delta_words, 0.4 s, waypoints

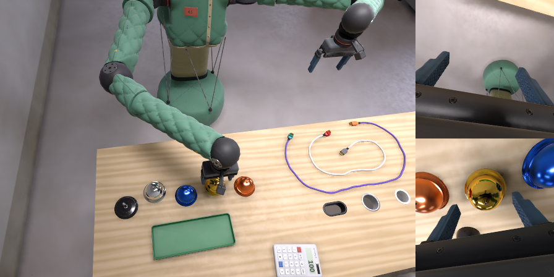R 99 847 325, 0 100 0, -98 0 -18, 86. L 506 668 722, 0 100 0, -98 0 -18, 110. Camera 901, 7 86 50, 100 -8 0

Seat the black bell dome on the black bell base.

R right 26 up 33 away 65 tipaway 0 L up 1 away 1
